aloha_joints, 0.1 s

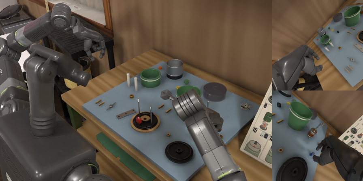R joints 100 57 -63 124 -111 95 -120, 491 -221 75, 0 0 -100, 100 1 0, 11, tips 15 28 124, 15 65 125, 6 44 74, -10 40 66, -22 39 59. L joints 148 70 -96 114 99 -86 34, 448 292 195, 0 0 -100, -98 21 0, 11, tips 15 -28 124, 15 -65 125, 6 -44 74, -10 -40 66, -22 -39 59. Torso joints 149. Base. Camera -84 -587 745, 52 62 -59, 74 -67 -6
[2.582, 1.217, -1.671, 1.984, 1.734, -1.506, 0.596, 0.12, 0.015, -0.028, 0.124, 0.015, -0.065, 0.125, 0.006, -0.044, 0.074, -0.010, -0.040, 0.066, -0.022, -0.039, 0.059, 1.747, 1.002, -1.098, 2.156, -1.935, 1.653, -2.096, 0.11, 0.015, 0.028, 0.124, 0.015, 0.065, 0.125, 0.006, 0.044, 0.074, -0.010, 0.040, 0.066, -0.022, 0.039, 0.059, 0.149, 0.000, 0.000, 0.000]

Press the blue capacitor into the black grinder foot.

[2.581, 1.215, -1.671, 1.983, 1.733, -1.505, 0.597, 0.11, 0.015, -0.028, 0.124, 0.015, -0.066, 0.125, 0.006, -0.044, 0.075, -0.010, -0.040, 0.066, -0.021, -0.039, 0.059, 1.747, 1.005, -1.097, 2.157, -1.934, 1.652, -2.098, 0.11, 0.015, 0.028, 0.124, 0.015, 0.066, 0.125, 0.006, 0.044, 0.074, -0.010, 0.040, 0.066, -0.021, 0.039, 0.059, 0.149, 0.000, 0.000, 0.000]
